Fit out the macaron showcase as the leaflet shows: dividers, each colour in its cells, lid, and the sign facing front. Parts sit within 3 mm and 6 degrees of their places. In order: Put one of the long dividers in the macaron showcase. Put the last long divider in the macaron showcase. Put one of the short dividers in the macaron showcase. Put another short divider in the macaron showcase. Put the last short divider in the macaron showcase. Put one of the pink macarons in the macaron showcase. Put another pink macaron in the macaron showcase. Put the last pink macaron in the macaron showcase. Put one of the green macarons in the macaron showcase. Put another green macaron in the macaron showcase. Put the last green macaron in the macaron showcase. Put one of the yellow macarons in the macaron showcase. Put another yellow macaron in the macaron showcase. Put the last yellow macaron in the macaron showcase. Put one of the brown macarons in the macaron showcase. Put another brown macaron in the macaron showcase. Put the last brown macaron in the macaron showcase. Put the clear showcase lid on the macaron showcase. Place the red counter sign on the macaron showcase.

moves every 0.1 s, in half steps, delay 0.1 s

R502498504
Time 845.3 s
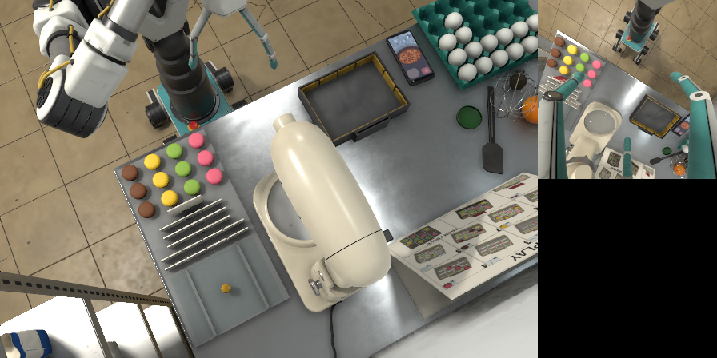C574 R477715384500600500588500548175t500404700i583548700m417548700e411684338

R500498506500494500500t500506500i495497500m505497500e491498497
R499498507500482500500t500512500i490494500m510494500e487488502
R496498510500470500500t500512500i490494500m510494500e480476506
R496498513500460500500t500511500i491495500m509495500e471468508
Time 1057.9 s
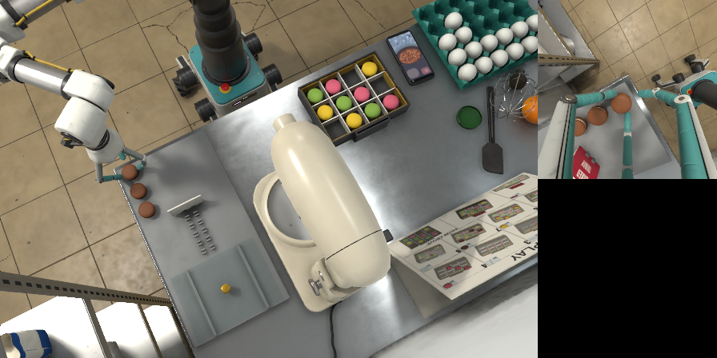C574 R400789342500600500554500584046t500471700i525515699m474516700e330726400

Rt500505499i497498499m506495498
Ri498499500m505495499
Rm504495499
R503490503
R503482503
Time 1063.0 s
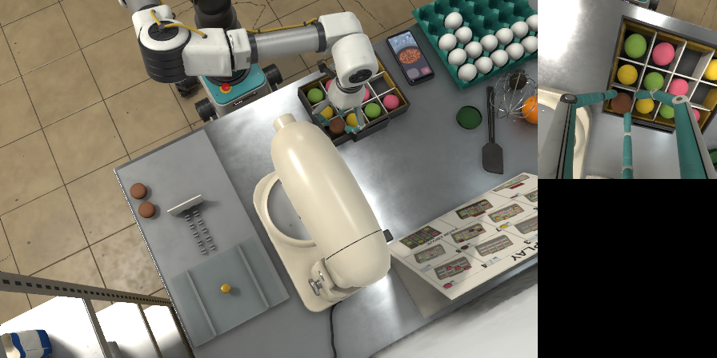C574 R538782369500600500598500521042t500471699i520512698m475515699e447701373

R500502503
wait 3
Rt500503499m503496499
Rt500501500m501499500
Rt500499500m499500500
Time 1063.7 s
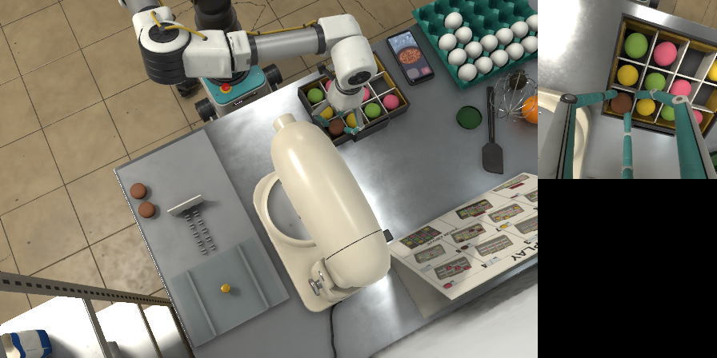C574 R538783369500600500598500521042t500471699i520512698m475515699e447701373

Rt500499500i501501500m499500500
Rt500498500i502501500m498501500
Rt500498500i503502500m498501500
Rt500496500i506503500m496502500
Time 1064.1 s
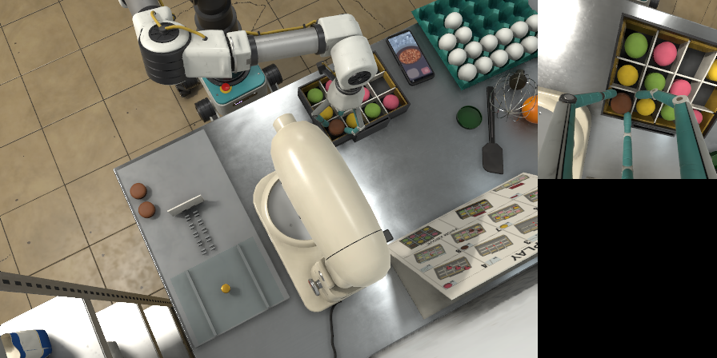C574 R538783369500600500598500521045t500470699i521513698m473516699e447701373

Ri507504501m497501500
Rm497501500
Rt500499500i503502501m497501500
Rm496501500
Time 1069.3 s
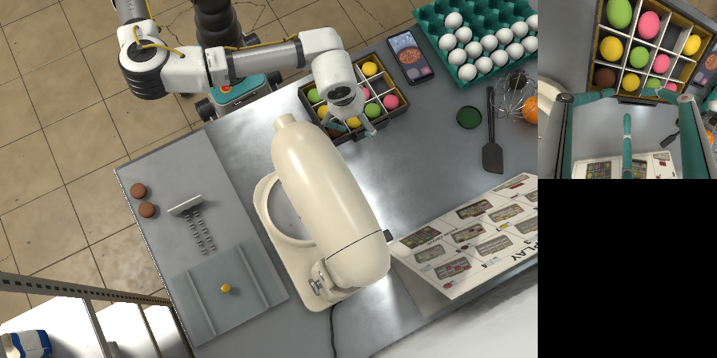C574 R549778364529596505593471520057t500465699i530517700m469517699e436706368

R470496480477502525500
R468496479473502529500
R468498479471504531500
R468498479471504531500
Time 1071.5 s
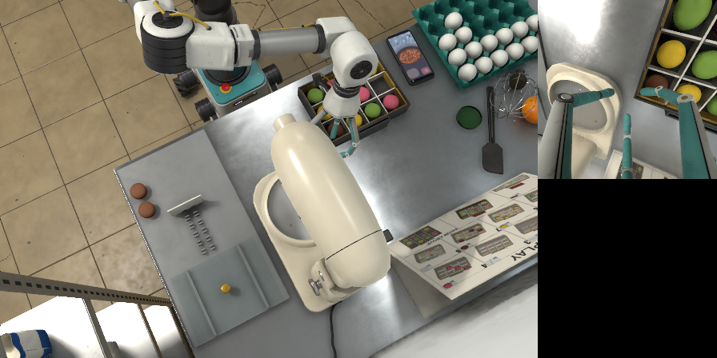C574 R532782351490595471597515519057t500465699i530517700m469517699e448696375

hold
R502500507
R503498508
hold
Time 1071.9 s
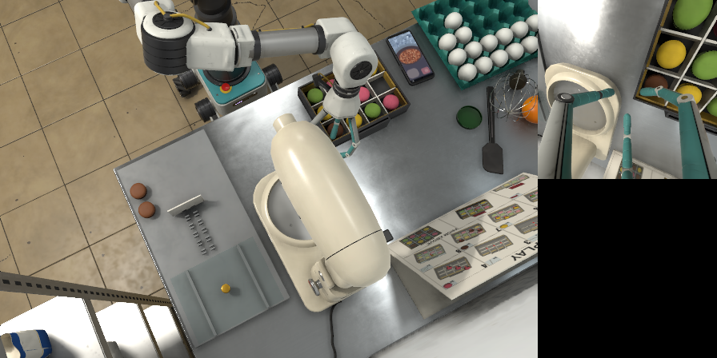C574 R532782351491595470597515518057t500465699i530517700m469517699e448697375

hold
Ri501501500
R500494503
R500490503
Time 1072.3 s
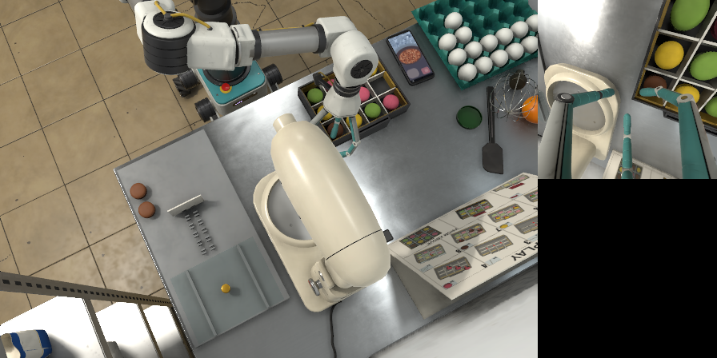C574 R532782352491595471597515518056t500465699i530517699m469517699e448697375

R500482503
R502478504
R502478504
R500482503
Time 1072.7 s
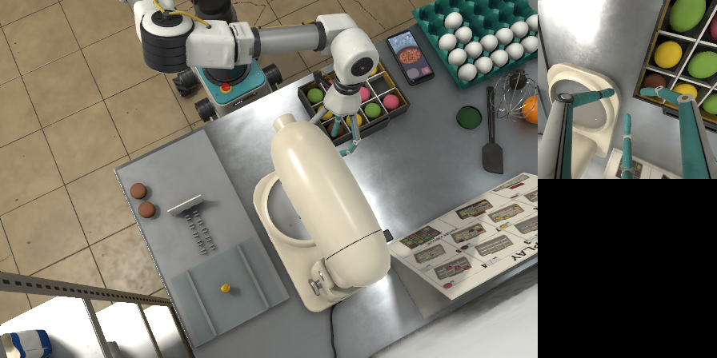C574 R532780352491595470597515519057t500465699i530518699m469517699e448696376

hold
hold
hold
R502498504
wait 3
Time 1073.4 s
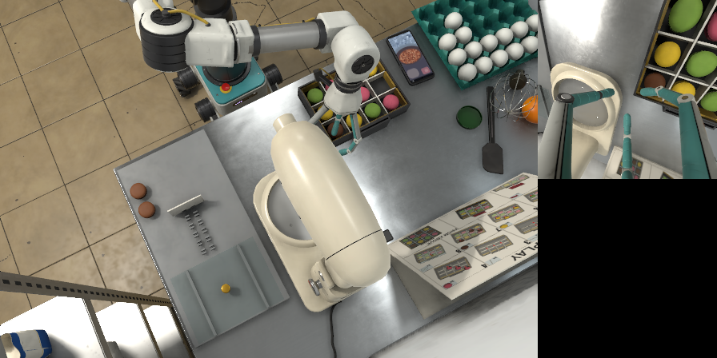C574 R532778352491595470597515518057t500465699i530518699m469517699e448695376

hold
R500500503
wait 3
R500488503
R499478504
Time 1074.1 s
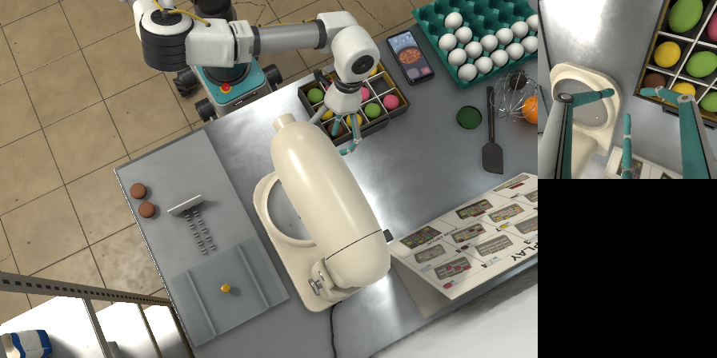C574 R532778352491595470597515519057t500465699i530518699m469517699e448695376

R492464509
R481458518500498500500
R457464534503494500500e456468495
R433476549503490500500
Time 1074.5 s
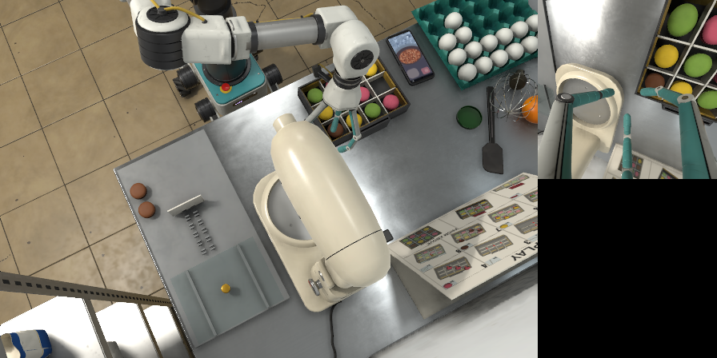C574 R531774353491595471597515519057t500465699i530518699m469517699e446693376

R407488559506486500500
R389494558507484498500
R377496541508482500500
R371498522508480500500e362500478
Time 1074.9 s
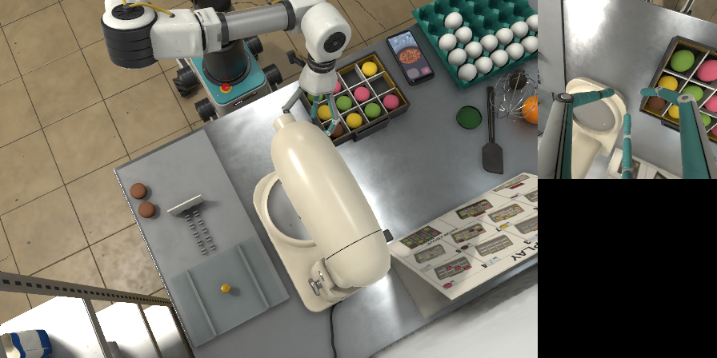C574 R517771362494596472595514527057t500465699i530518699m469517699e430687373

R368498498510478501500e354508484
R369498477511476500500e348520490
R371498462513474501500
R372496455513474501500
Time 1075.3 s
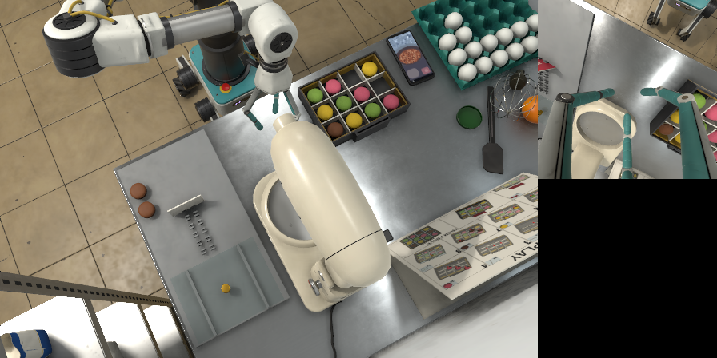C574 R494771363498597477591511540057t500465699i530518699m469517699e405688370

R374498454511474502500
R375498452511474502500e366542523
R375498452510474504500
R376496451509474503500
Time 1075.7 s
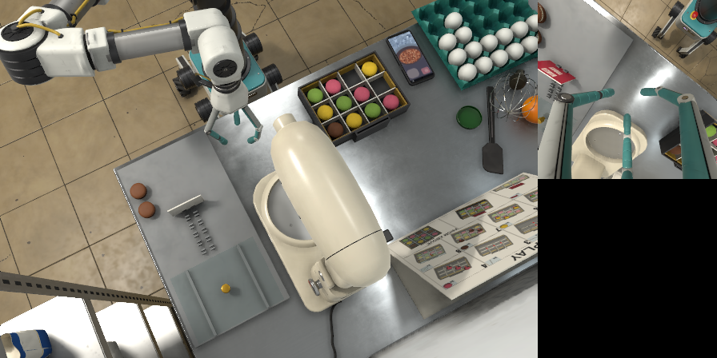C574 R471771355502599484583508555057t500465699i530518699m469517699e379696371

R376496451509474503500
R376498451510474504500e401544542
R375498452510476504500
R375498452509476505500
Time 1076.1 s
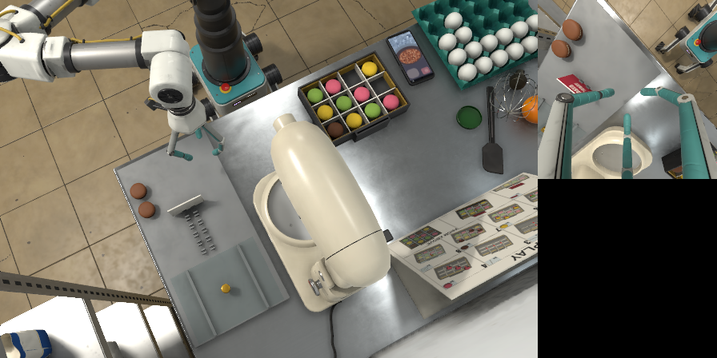C574 R449771346503599490573504568057t500465699i530518699m469517699e359704378

R375496452507478504500
R376498451507478504500
R382502454506480505500
R389508458506484505500e460526531
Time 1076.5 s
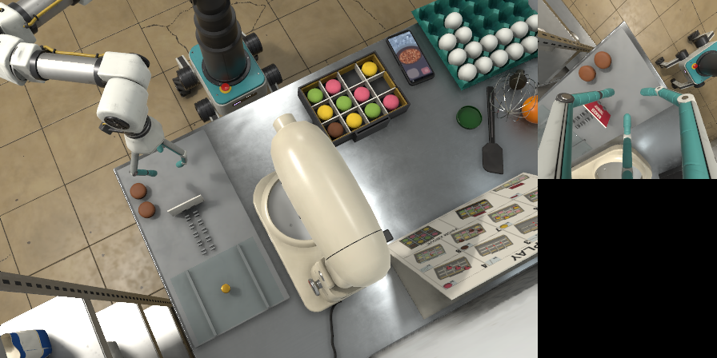C574 R427771337502600496563501578057t500465699i530518699m469517699e346711385

R411520467504486504500
R433532476503490503500
R460540487
R483540495
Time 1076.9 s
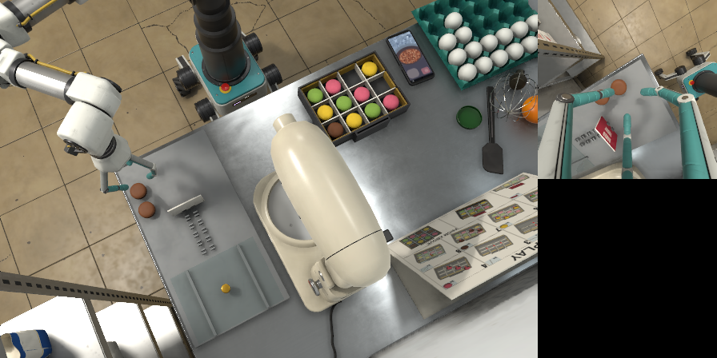C574 R410774331501600500555499583057t500465699i530518699m469517699e340716390

R496536502
R500528503
R500520503
R501512501
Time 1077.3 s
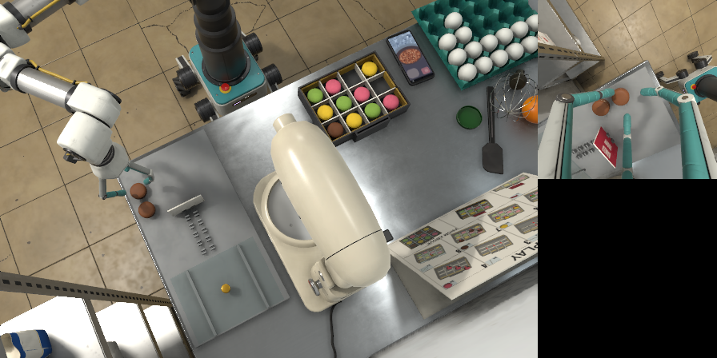C574 R407782330500600500555500584057t500465699i530518699m469517699e339718391

hold
hold
R502498504
hold
hold
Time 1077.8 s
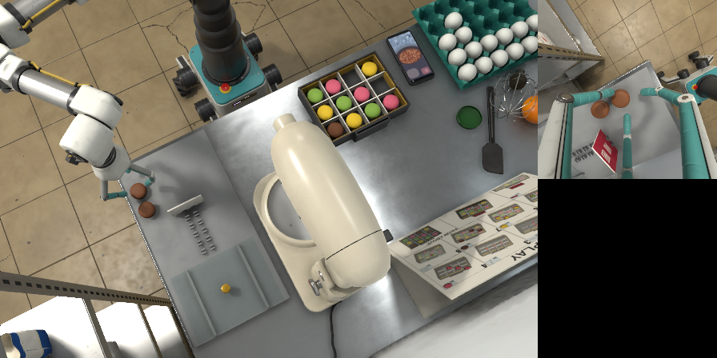C574 R407783330500600500555500584057t500465699i530518699m469517699e339719391

R500508503
R500520500
R500526500
R501522501
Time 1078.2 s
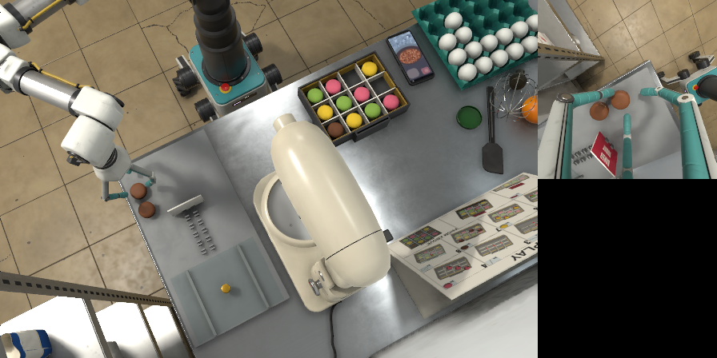C574 R407786329500600500555500584057t500465699i530518699m469517699e339719391

R500514503
R500510503
hold
hold
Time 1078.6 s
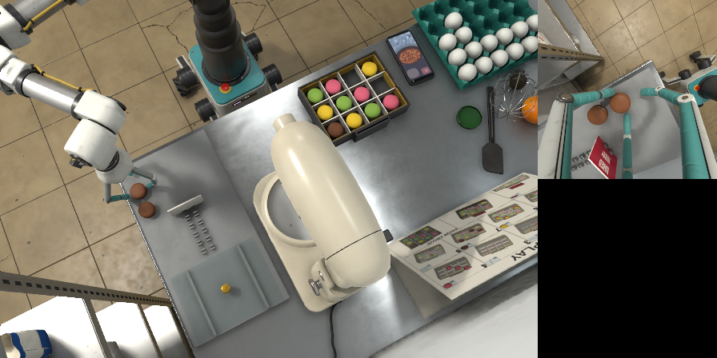C574 R407789329500600500555500584057t500465699i530518699m469517699e338720391

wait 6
Rt500505500i496498500m504498500
hold
Rt500505500i496498500m504498500
Rt500503500i496498500m504498500
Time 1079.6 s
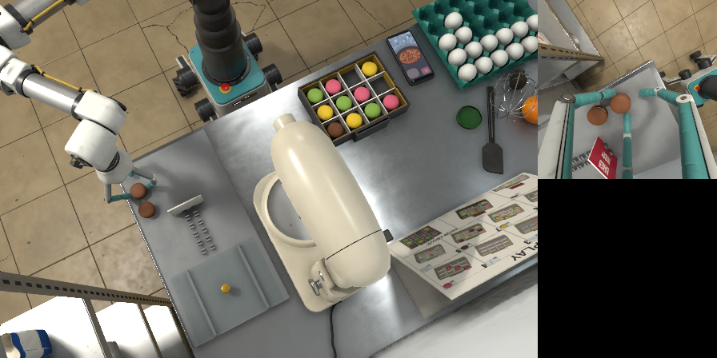C574 R407789329500600500555500584050t500469699i528516699m472516699e338720391

Rt500504499i495497499m505497499
hold
Rt500505499i496498499m505495499
hold
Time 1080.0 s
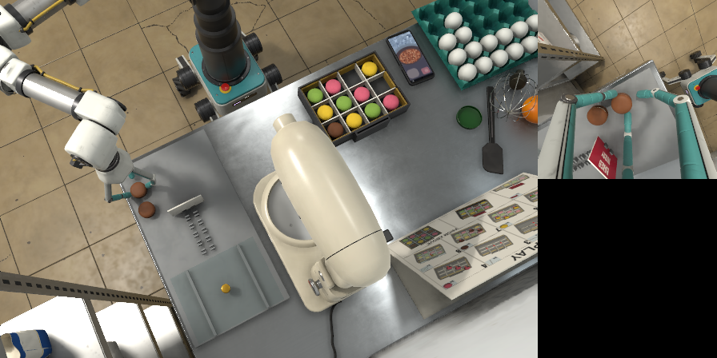C574 R407789329500600500555500584043t500472699i522513699m475516699e338720391

hold
hold
R502488504
R502480504
R503466503
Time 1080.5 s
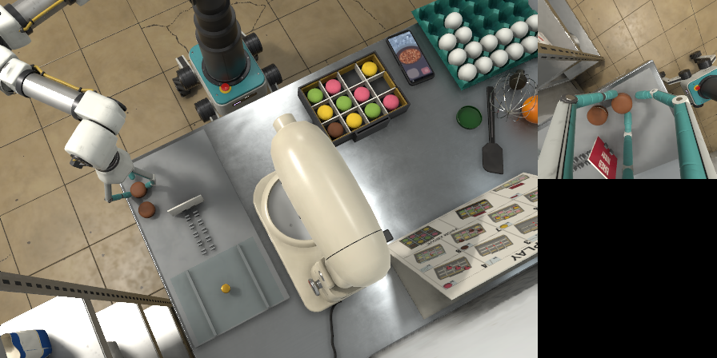C574 R407789329500600500555500584041t500472699i520512698m475516700e338720391

R503454503500498500500
R510436507500494500500
R523424513500488500500e514474491
R553426525500482500500e526464481
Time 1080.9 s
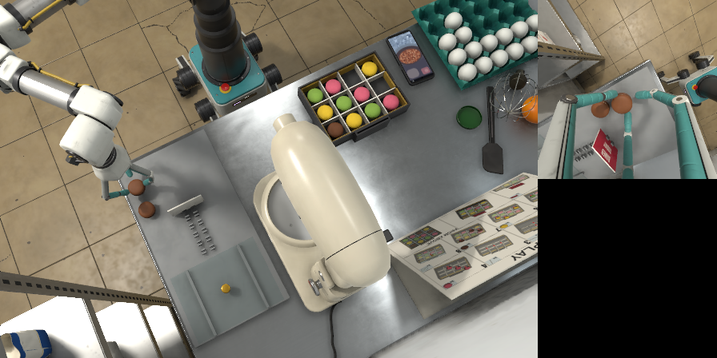C574 R408782329500600500554500584041t500472699i520512698m475516700e339719391

R582438538501478501500e536460473
R607460547501474501500m504494499e550458464
R617480551500472500500
R621490552500468500500
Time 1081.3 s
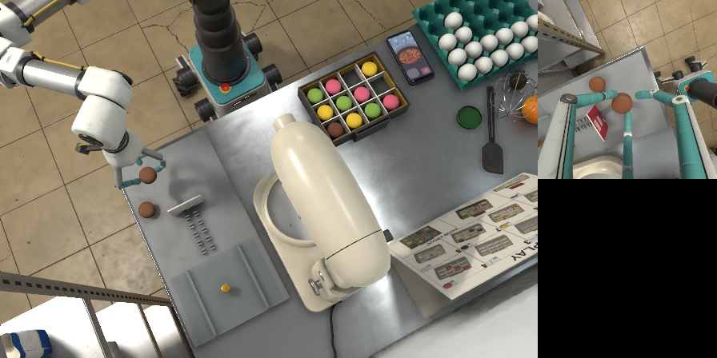C574 R420771335500600500543500590041t500472699i520512698m475516700e345711386

R622496553500466500500
R622496553500466500500e569468461
R621498555501464499500e576468462
R621494555501464499500e582466464
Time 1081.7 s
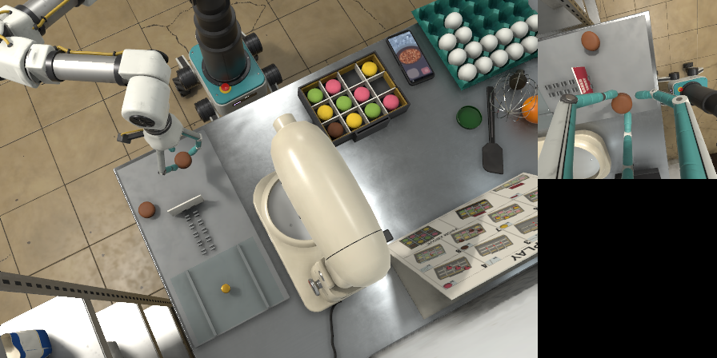C574 R441770343499600500524500597041t500472699i520512698m475516700e357705379

R622496553501462499500
R622496553500462497500
R622496553499460499500
R621496555499460499500e597480475
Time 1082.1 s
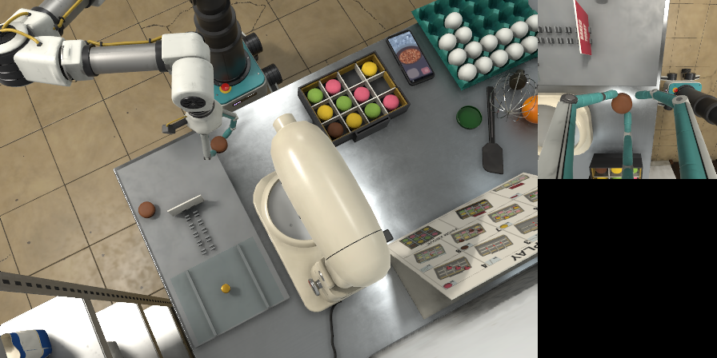C574 R463770352499600500501500600041t500472699i520512698m475516700e374699372

R621496555500460500500e604480479
R621496555501460499500e607482485
R622496553501460499500
R621496552501460499500
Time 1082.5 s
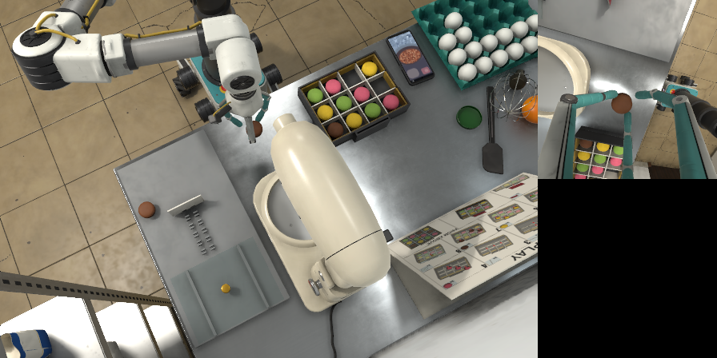C574 R484770361499600500477500597041t500472699i520512698m475516700e393695368

R621496552499460499500e612498497
R621496555499462499500e613498504
R621496555500462497500e614500510
R621496555501464499500e617506515
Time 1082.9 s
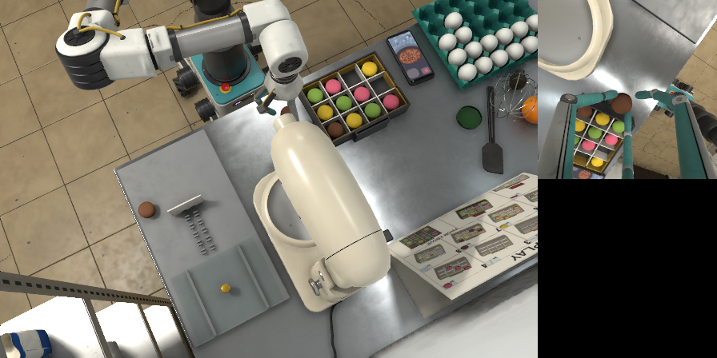C574 R505769370499600500454500589041t500472699i520512698m475516700e415694367

R621498552501464499500e617510521
R622496553499466499500e616512528
R622496553499466499500e615514535
R621496555499468499500e613516542
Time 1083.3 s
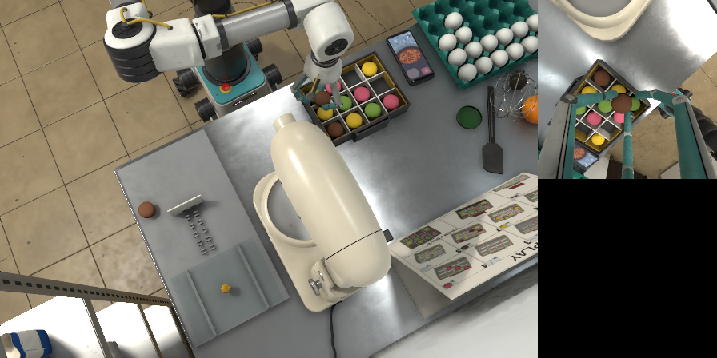C574 R527769379499600501435499576041t500472699i520512698m475516700e436695371

R619496553499470499500e612518550
R615498552500474497500e612518555
R608500548499476499500e600520560
R592504542499480499500e584520556
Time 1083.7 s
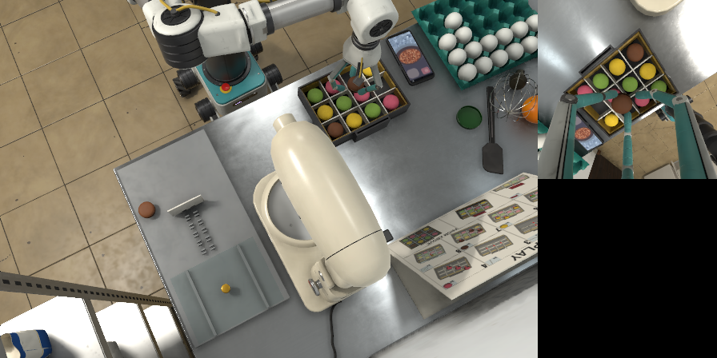C574 R548769388499600500422499563041t500472699i520512698m474516700e457697380

R575508534499486499500e571520550
R552516523500492497500
R532526516
R516528506
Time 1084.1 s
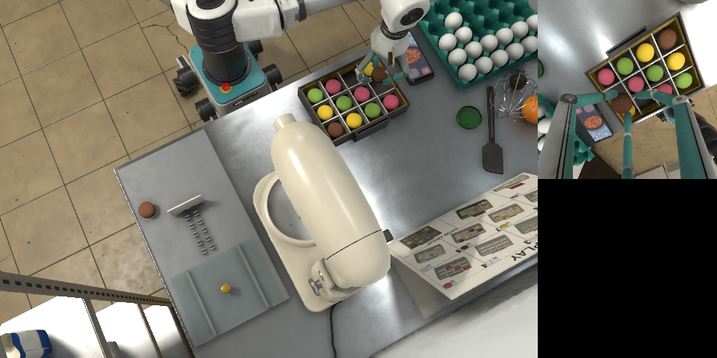C574 R562771394499600500417499555041t500472699i520512698m474516700e471700389

R506526505
R500520503
R497514503
R499506501
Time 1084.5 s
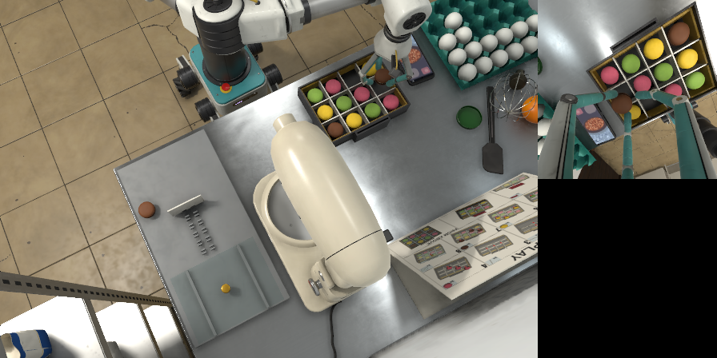C574 R565776395500600500416500555041t500472699i520512698m474516700e472703389

hold
hold
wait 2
R497500503
hold
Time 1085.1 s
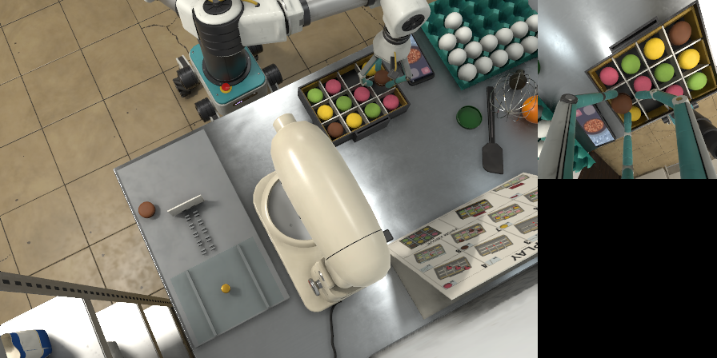C574 R565777395500600500416500555041t500472699i520512698m474516700e472704389

hold
hold
hold
R501510501
R500520500
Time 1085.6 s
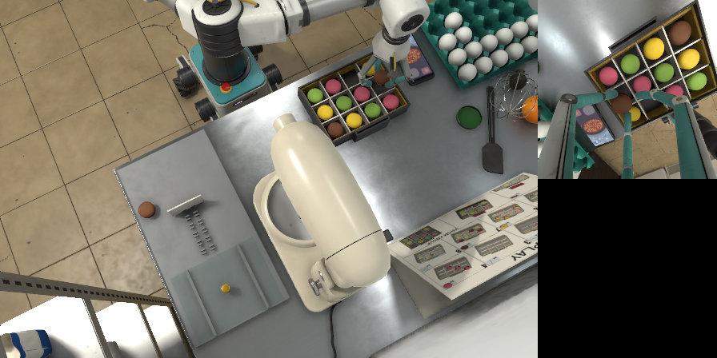C574 R564777395500600500416500555041t500472699i520512698m474516700e472704389

R500528500
R500528500
R500522503
R500516503e506504503
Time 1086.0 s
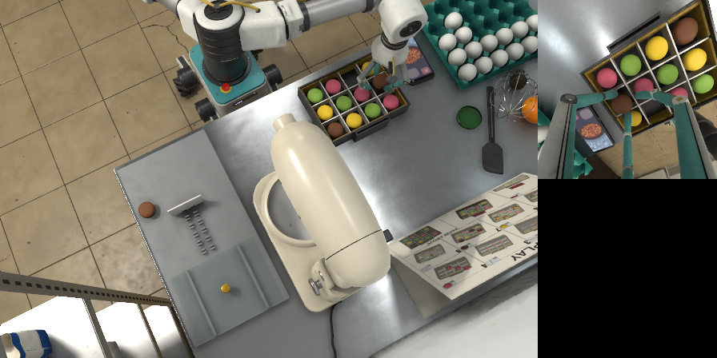C574 R564782394500600500416500555041t500472699i520512698m474516700e472706388

Re503500503
hold
R500500503
hold
